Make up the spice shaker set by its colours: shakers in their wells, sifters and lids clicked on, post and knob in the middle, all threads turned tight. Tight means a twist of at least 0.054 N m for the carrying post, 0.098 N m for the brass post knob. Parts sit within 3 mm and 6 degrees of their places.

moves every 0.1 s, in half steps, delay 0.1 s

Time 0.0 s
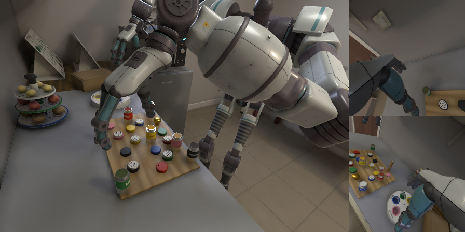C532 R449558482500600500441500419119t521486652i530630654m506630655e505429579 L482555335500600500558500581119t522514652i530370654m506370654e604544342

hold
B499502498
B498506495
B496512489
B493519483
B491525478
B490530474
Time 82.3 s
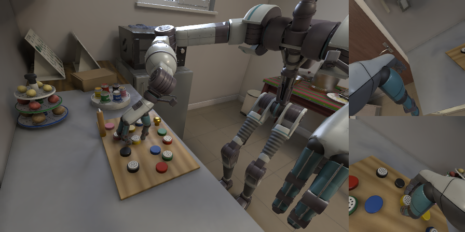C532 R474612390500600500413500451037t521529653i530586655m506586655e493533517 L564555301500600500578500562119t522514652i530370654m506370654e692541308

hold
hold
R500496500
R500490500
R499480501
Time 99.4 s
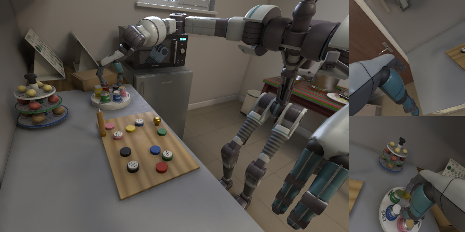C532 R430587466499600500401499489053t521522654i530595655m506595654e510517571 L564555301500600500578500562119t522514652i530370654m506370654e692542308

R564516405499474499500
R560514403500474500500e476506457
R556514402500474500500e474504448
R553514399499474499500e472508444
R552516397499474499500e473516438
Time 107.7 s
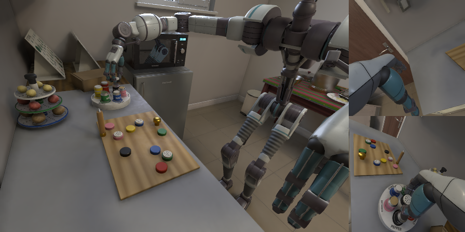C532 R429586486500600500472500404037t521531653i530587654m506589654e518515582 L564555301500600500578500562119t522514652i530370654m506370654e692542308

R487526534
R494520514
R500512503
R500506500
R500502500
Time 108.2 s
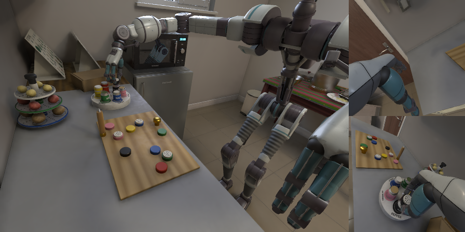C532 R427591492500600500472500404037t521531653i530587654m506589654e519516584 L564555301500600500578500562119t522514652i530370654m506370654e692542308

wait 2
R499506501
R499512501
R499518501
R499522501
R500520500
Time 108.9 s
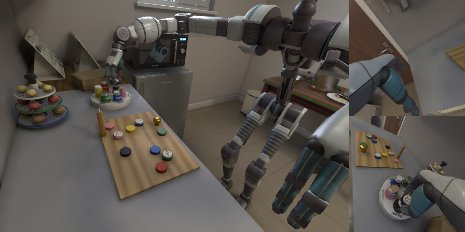C532 R427593492500600500472500404037t521531653i530587654m506589654e519516584 L564555301500600500578500562119t522514652i530370654m506370654e692542308

R500514500
hold
R500502500
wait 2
Rt501501500i500499500
Rt499500500i500500501
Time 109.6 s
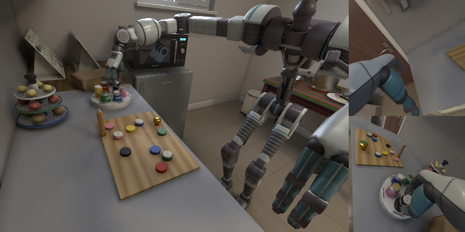C532 R427596492500600500472500404036t522531653i530587654m506589654e518517583 L564555301500600500578500562119t522514652i530370654m506370654e692542308

Rt500499500i500501500m500501500
hold
Rt500499500i500501499m500502500
Ri500501500m500501500
R501494499t500497500i500503500m500502500
R502482496t500492500i500506500m500505500
R508468485i500504500m500504500
R520456465500498500500
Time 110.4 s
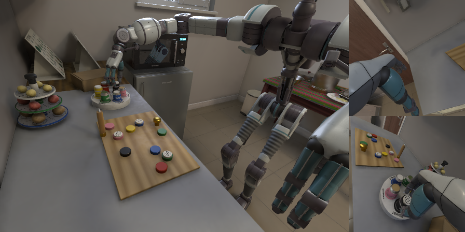C532 R427594492500600500472500404048t521525653i530593654m506594654e519516583 L564555301500600500578500562119t522514652i530370654m506370654e692542308

R535462440500496500500i500501500
R548480417500494500500
R556502404500494500500
R556512399500494500500e478500474
R553516399500494500500
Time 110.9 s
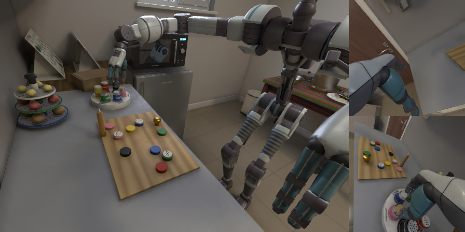C532 R437588474500600500476500403052t521522653i530595654m506595654e517516581 L564555301500600500578500562119t522514652i530370654m506370654e692542308

R550514399500494500500
R550516399499494499500
R546518397499494499500
R541518394500494500500
R535516391500494500500
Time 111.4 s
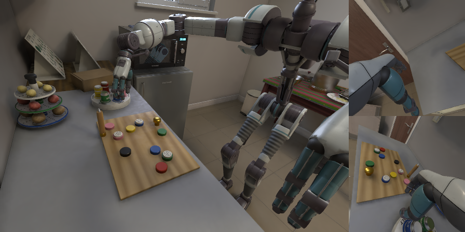C532 R450593448500600500481500402052t521522653i530595654m506595654e510518571 L564555301500600500578500562119t522514652i530370654m506370654e692542308

R531516389500494500500e462510426
R525516389499494499500e462508421
R518516387499494501500e462510412
R513520387499494501500e465516410
R504516390499496501500e469516408
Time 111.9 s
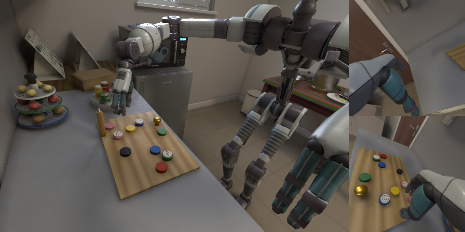C532 R456597420500600501486501401052t521522653i530595654m506595654e500521551 L564556301501600500578500562119t522514652i530370654m506370654e692541308

R498518398500496500500e474516407
R495522412500496500500e480518417
R493526430499496501500e487518433
R493526454
R495520477
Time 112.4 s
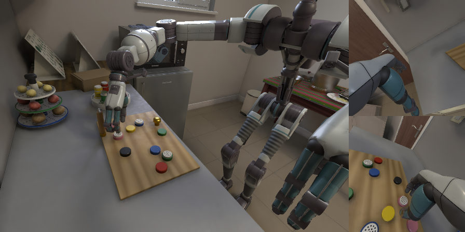C532 R456602397501600501490501401052t521522653i530595654m506595654e493526529 L564556301501600500578500562119t522514652i530370654m506370654e692541308

R499514493
hold
R500502500
hold
hold
hold
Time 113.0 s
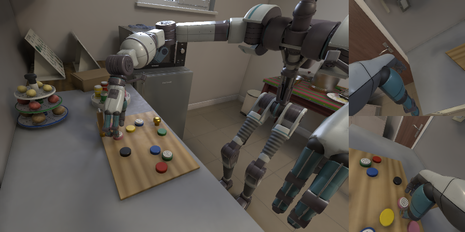C532 R455605396500600500490500401052t521522653i530595654m506595654e493528526 L564555301500600500578500562119t522514652i530370654m506370654e692541308

R499506499
R499516499t500502500i500499500m500499500
R499528499t500504500i500496500m500496500
R499536499i500498500m500499500
R500532497t500501500
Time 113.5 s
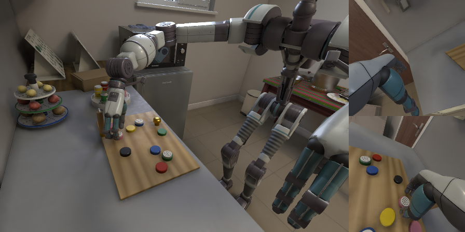C532 R455609395500600500490500401048t521524653i530592654m506592654e493529525 L564555301500600500578500562119t522514652i530370654m506370654e692541308

R500522500t500499500m500501500
R500508500t500502500i500498500m500498500
Rt500503500i500498500m500498500
hold
Rt500503500i500499500m500499500
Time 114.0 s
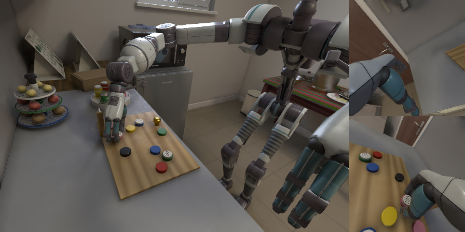C532 R455612395500600500490500401044t521526653i530590654m506591654e493531524 L564555301500600500578500562119t522514652i530370654m506370654e692541308

Ri500499500m500499500
hold
R500502500t500503500i500499500m500499500
Ri500499500m500499500
Ri500499500m500499500
Rt500503499i500498500m500499500
Rm500499500
Rm500499500
hold
R500500500
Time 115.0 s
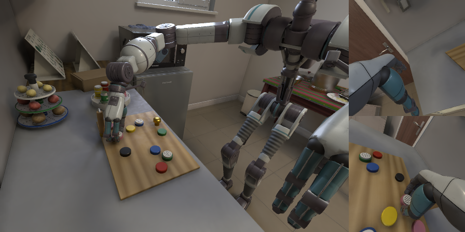C532 R455612395500600500490500401038t521529653i530588654m506589654e493531524 L564555301500600500578500562119t522514652i530370654m506370654e692541308

R500498500
hold
hold
hold
R500494500
R500490500
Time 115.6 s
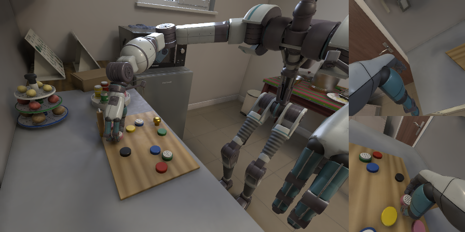C532 R455612395500600500490500401038t521529653i530588654m506588654e493531524 L564555301500600500578500562119t522514652i530370654m506370654e692541308

R501480501e498484504
R503474509500502500500t500501500
R507460531500508500500
R515456560500518500500
R514456585500526500500m500499500
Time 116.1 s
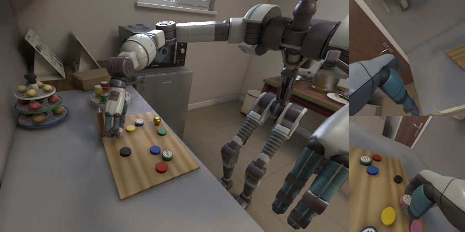C532 R456606397500600500488500401038t521529653i530588654m506588654e493527528 L564556300500600500578500562119t522514652i530370654m506370654e692541308

R512464601500532500500
R503474609500534497500e532472604
R492474609500534497500t500502500i500498500e536472600
R480474608501534499500
R473476607500534500500
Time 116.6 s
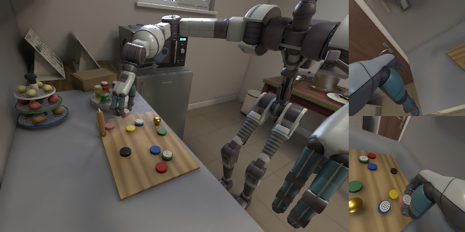C532 R457597422500600499461500408038t521530653i530588654m506588654e500520553 L564556301500600500578500562119t522514652i530370654m506370654e692542308

R469478605500534500500
R464476605501534499500m500499500
R461476602501534499500
R458478602501536499500
R458476602501536501500
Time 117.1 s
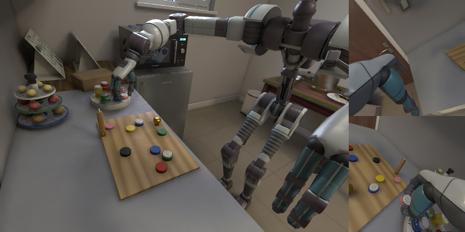C532 R449591449500600499436500424037t521530653i530588655m506587654e511517573 L564555301500600500578500562119t522514652i530370654m506370654e692541308

R459476600501534501500
R465482598501532501500
R470490591501530499500
R476506574501522499500
R484520556501514499500
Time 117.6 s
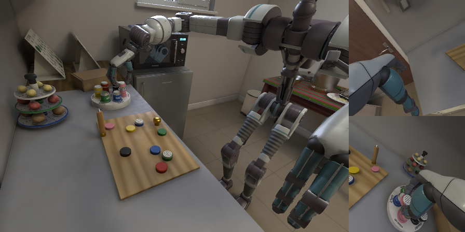C532 R440586474500600499416500446037t521530653i530588655m506587654e521514586 L564555301500600500578500562119t522514652i530370654m506370654e692541308

R492524529501506501500
R497518511
R500512500
R500506500
hold
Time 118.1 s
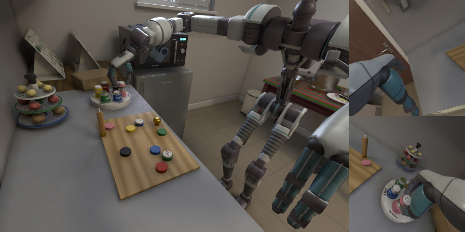C532 R437591481500600500413500451037t521530653i530588655m506587654e523514589 L564555301500600500578500562119t522514652i530370654m506370654e692541308

Ri500498500
Rt501502500
hold
Rt501503500
Rt500503500i500497499
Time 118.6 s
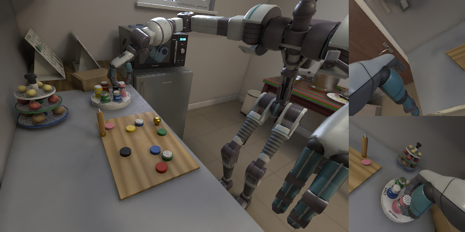C532 R437591482500600500413500451037t522530653i530587655m506587654e523514589 L564555301500600500578500562119t522514652i530370654m506370654e692541308

Rm500499500
R500504500
R503508500
R503516500
R500520500
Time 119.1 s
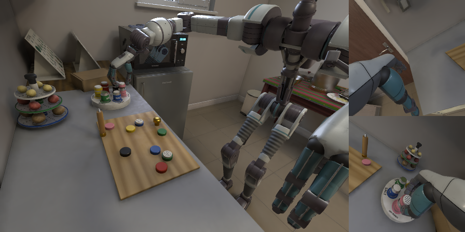C532 R437591481500600500413500451036t521530653i530587654m506586654e523514589 L564555301500600500578500562119t522514652i530370654m506370654e692541308

R500520500
R500514500
R500508500
hold
hold
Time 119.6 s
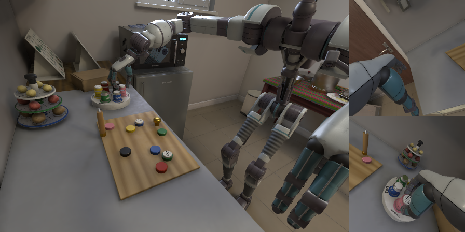C532 R438595481500600500413500451036t521530653i530587654m506586654e523515588 L564555301500600500578500562119t522514652i530370654m506370654e692541308

hold
Rt500502500i500499500
Rt501500500i500500501
Rt500499500i500501500m500501500
hold
Rt500499500i500501499m500502500
Rt500498500i500502500m500502500
hold
Ri500501500
R500492500t500497500i500503500m500503500
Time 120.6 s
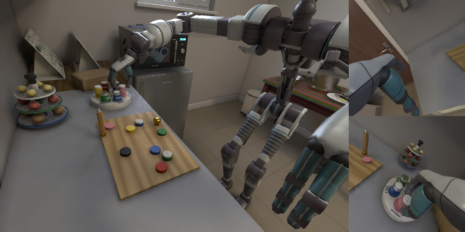C532 R438596481500600500413500451041t521527653i530589654m506589654e523515588 L564555301500600500578500562119t522514652i530370654m506370654e692541308

R501480499t500494500i500505500m500506500
R506466489500504500500
R517456471500508500500e492490494
R530462445500512500500e480492478
R543482419500518500500
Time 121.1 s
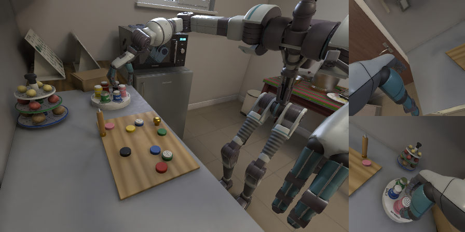C532 R439590479500600500412500453052t521521653i530594654m506595654e523514588 L564555301500600500578500562119t522514652i530370654m506370654e692541308

R555512403501524499500
R556526399501526499500
R556530399500526500500
R557532400500526500500e442518412
R557530400500526500500
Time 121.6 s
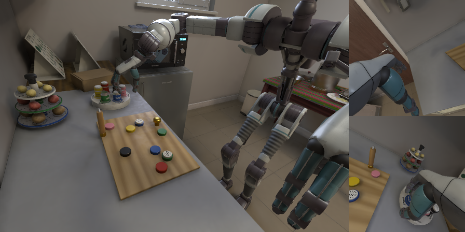C532 R452591457500600500404500472053t521521653i530594654m506595654e511517574 L564556301501600500578500562119t522514652i530370654m506370654e692541308

R556530399500526500500
R556532402501524499500
R552532406503522500500e456528388
R545530420501520501500e466522398
R538530435500516500500
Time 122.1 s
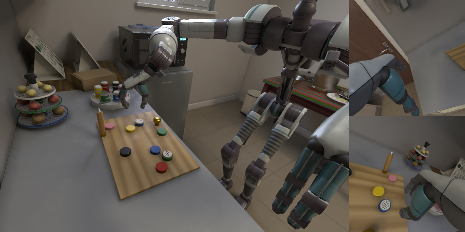C532 R466599432500600500400500494053t521521653i530594654m506595654e499524548 L564555301501600500578500562119t522514652i530370654m506370654e692541308

R527526456500510500500
R515520475
R506512489
R503508497
hold
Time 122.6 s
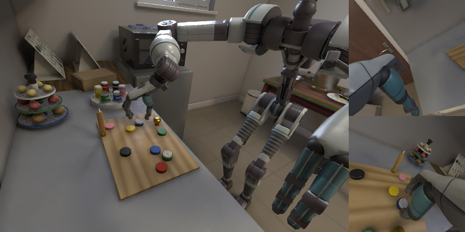C532 R472605422500600500400500502053t521521653i530594654m506595654e495528535 L564555301500600500578500562119t522514652i530370654m506370654e692541308

R500502500
hold
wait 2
R500506500
R501514501t500504500i500499500m500499500
R501528501t500503500i500500501
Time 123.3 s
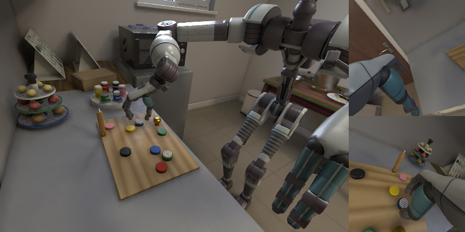C532 R472605421500600500400500502053t521521653i530594654m506595654e495528535 L564555301500600500578500562119t522514652i530370654m506370654e692541308

R501534501t500506499i500498500
R501530501t500502500i500499500m500499500
R500520500t500499500m500501500e499502496
Rt500502500i500498500m500499500
R500504500
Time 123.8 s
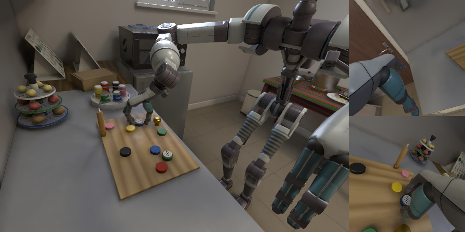C532 R472612422500600500400500501047t521526653i530593655m506594654e495531534 L564555301500600500578500562119t522514652i530370654m506370654e692541308

Ri500498500
Rt501503500i500498500m500499500
hold
Ri500498500m500499500
R500502500t501503500i500498500m500499500
Rm500499500
Ri500498499m500499500
Rt500503499m500498500
Ri500499500
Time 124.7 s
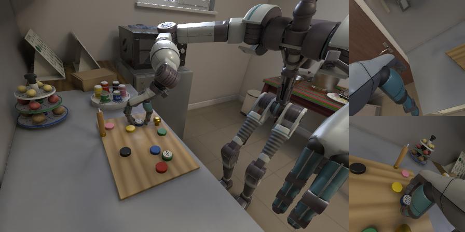C532 R472612421500600500400500501041t521528653i530589654m506591654e495530534 L564555301500600500578500562119t522514652i530370654m506370654e692541308

hold
R499500501i500499500
Rt500501500i500499500
R500498500
hold
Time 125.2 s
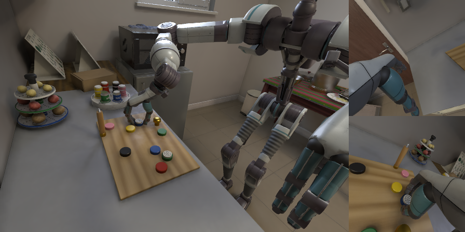C532 R472612422500600500400500501038t521530653i530588654m506590654e495531534 L564555301500600500578500562119t522514652i530370654m506370654e692541308

Ri500498500
hold
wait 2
R500498500t501502500
hold
hold
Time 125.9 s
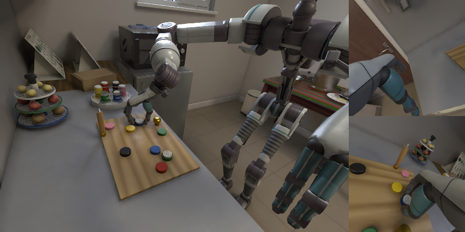C532 R472612422500600500400500501038t521530653i530588654m506590654e495530534 L564555301500600500578500562119t522514652i530370654m506370654e692541308

Rt500502500m500499500
hold
hold
Ri500498500
R500498500
hold
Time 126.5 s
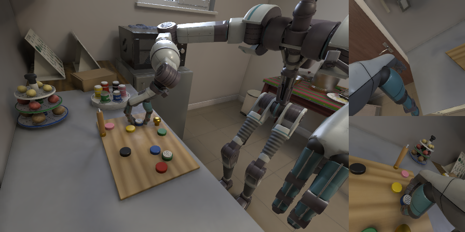C532 R472611422500600500400500501038t521530653i530588655m506589654e495530534 L564555301500600500578500562119t522514652i530370654m506370654e692541308

Ri500497499m500499500
hold
hold
R500496500t500503500
R499490501
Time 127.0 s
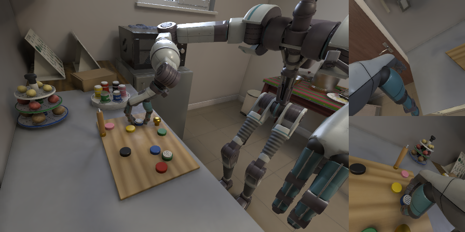C532 R472611422500600500400500501037t521530653i530587654m506588654e495530534 L564555301500600500578500562119t522514652i530370654m506370654e692541308

R494482505500502500500
R488476514500504500500
R475466532500510500500
R457458551500516500500e507474537
R441454569500524500500e510470546
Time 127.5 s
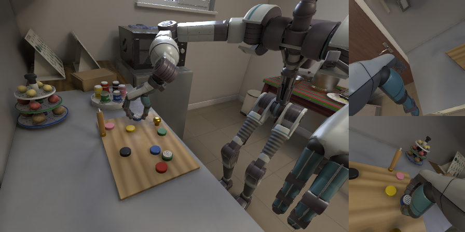C532 R468605426500600500400500506037t521530653i530587654m506588654e496528537 L564556301500600500578500562119t522514652i530370654m506370654e692541308

R435454577500528500500e512474549
R432456582501530499500e512478546
R430454581500528500500e514478544
R430456581500528500500e514480542
R430458581500530500500e513484534
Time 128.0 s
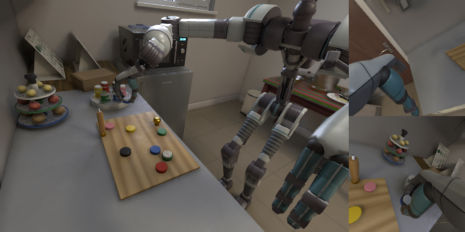C532 R452594446500600499405500530037t521530653i530587654m506588654e499522549 L564555301500600500578500562119t522514652i530370654m506370654e692541308

R433462578503528500500e510484529
R439472573503526500500e510488526
R450490560501520501500e509492522
R459506547501514501500
R476518527
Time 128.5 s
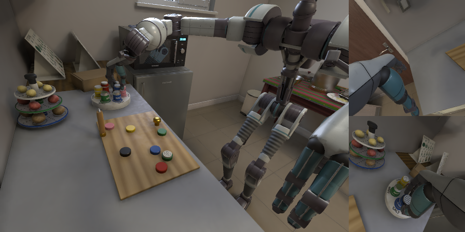C532 R437587463500600500413500550037t521530653i530587654m506588654e502518557 L564555301500600500578500562119t522514652i530370654m506370654e692541308

R490516512500502500500
R499510501t501503499
R500506500
hold
hold
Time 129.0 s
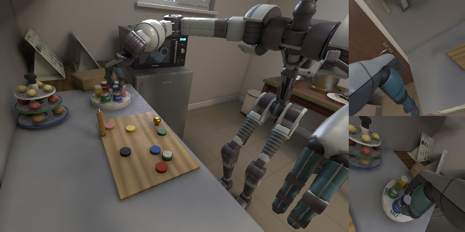C532 R434590466500600500414500551037t521530653i530587654m506588654e502519558 L564555301500600500578500562119t522514652i530370654m506370654e692541308

hold
R500506500
R500514500
R500520500
R500522500
R500518500
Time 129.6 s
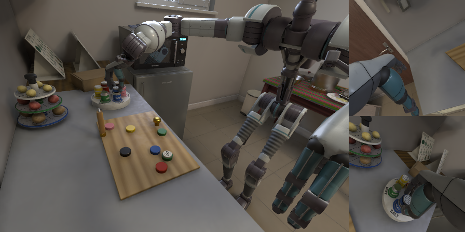C532 R434592466500600500414500551037t521530653i530587654m506588654e502520557 L564555301500600500578500562119t522514652i530370654m506370654e692541308

R501514501
hold
hold
hold
R500502500t501501500i500499500
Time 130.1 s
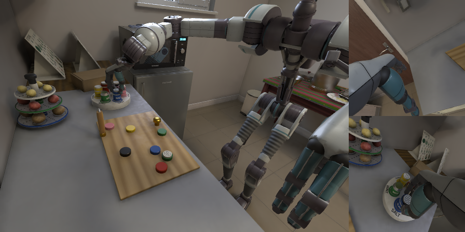C532 R434595466500600500414500551037t521530653i530587654m506588654e502521557 L564555301500600500578500562119t522514652i530370654m506370654e692541308

Rt500499500i500499500
R500494500i500501500m500501500
R500482497t500499500
R508464488500498500500t500499500i500502500m500502500
R521450472500494500500m500502500
R540454449500486500500t500494500i500505500m500505500e492484486
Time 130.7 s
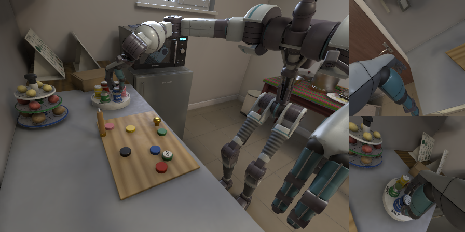C532 R435592465500600500414500551039t521529653i530589654m506589654e502520557 L564555301500600500578500562119t522514652i530370654m506370654e692541308

R558474424500480500500t500493500i500505500m500505500e486488470
R568498409500474500500
R570512405500472500500t500497500
R571520406500472500500
R571518406500472500500e482512448
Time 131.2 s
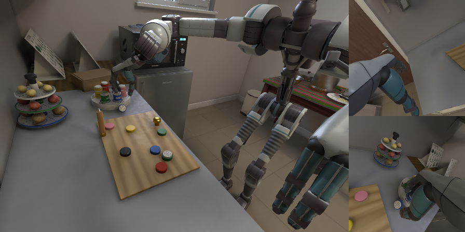C532 R451587445500600500405500532052t521522653i530594654m506595654e499520550 L564556301501600500578500562119t522514652i530370654m506370654e692541308

R571518406500472500500e481506441
R573518408499472499500e482506440
R573520408499472499500
R571518406499472499500
R571518406500472500500e487516430
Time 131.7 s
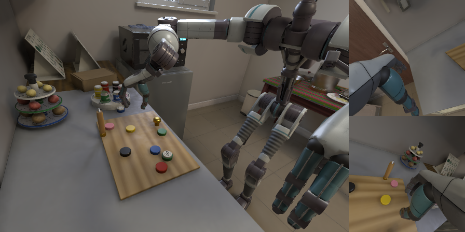C532 R469592421499600500400499508052t521522653i530594654m506595654e495522536 L564555301501600500578500562119t522514652i530370654m506370654e692542308

R571520406500472500500e489512426
R571518406499472499500e492514423
R573520408499472499500e493516425
R571518406499472499500e496514422
R571516406500472500500e497512421
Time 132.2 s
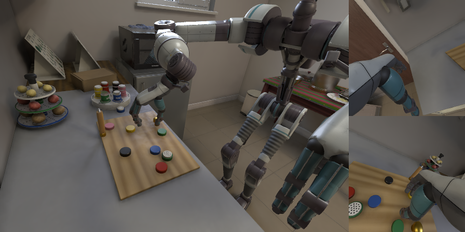C532 R487597398500600500401500484052t521522653i530594654m506595654e492527517 L564556301501600500578500562119t522514652i530370654m506370654e692541308

R568516409500474500500e502518419
R568520415499474499500e504518425
R558520424497478500500e505514435
R549522438497482500500e506512445
R533522459500488500500
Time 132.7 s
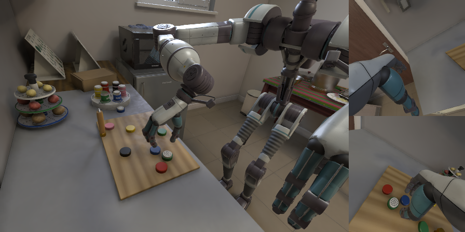C532 R504602376500600500407500463052t521522653i530594654m506595654e492530497 L564555301501600500578500562119t522514652i530370654m506370654e692541308

R518516475
R507512490
R503506497
R501502499
hold
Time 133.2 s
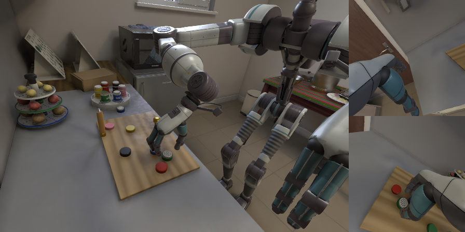C532 R507605371500600501409500459052t521522653i530594654m506595654e493532490 L564555301500600500578500562119t522514652i530370654m506370654e692541308

hold
hold
hold
R499506501
R499516501t500502500i500499500m500499500
R501528501t500504500i500496500m500496500
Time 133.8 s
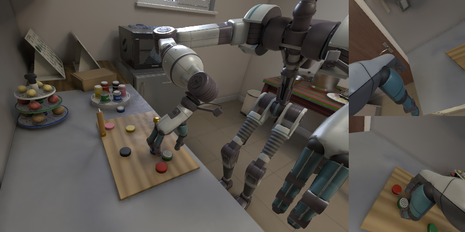C532 R507606371500600500409500459052t521522653i530594654m506595654e493533490 L564555301500600500578500562119t522514652i530370654m506370654e692541308

R500534500i500498500m500499500
R500532500t500501500
R500522500m500501500
Rt500502500i500498500m500499500
hold
